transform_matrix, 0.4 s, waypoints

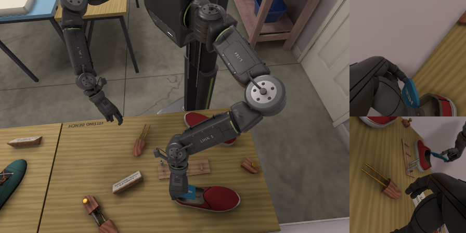R 488 93 154, 19 8 -98, -37 93 0, 67, tips 13 0 104, 20 79 105, 5 80 105, -8 34 56, -17 33 50. L 435 512 160, -4 4 -100, -66 -75 0, 30, tips 12 -10 104, 13 -68 105, 5 -36 60, -8 -34 54, -18 -33 48. Base. Camera 489 624 918, -26 -42 -87, -81 58 -4
right matrix: -0.909 -0.370 0.193 0.488 -0.362 0.929 0.077 0.093 -0.208 0.001 -0.978 0.154; gripper: 0.067; thumb: 0.013 0.000 0.104; index: 0.020 0.079 0.105; middle: 0.005 0.080 0.105; ring: -0.008 0.034 0.056; little: -0.017 0.033 0.050
left matrix: 0.752 -0.657 -0.045 0.435 -0.656 -0.754 0.042 0.512 -0.061 -0.002 -0.998 0.160; gripper: 0.030; thumb: 0.012 -0.010 0.104; index: 0.013 -0.068 0.105; middle: 0.005 -0.036 0.060; ring: -0.008 -0.034 0.054; little: -0.018 -0.033 0.048
base: 0.000 0.000 0.000

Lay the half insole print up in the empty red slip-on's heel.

right matrix: -0.908 -0.371 0.192 0.488 -0.363 0.928 0.077 0.093 -0.207 0.000 -0.978 0.154; ring: -0.009 0.034 0.056; little: -0.018 0.033 0.050
left matrix: 0.748 -0.664 0.003 0.431 -0.664 -0.748 0.021 0.515 -0.012 -0.018 -1.000 0.122; gripper: 0.027; thumb: 0.012 -0.011 0.104; index: 0.013 -0.067 0.105; middle: 0.005 -0.036 0.061; little: -0.018 -0.033 0.049
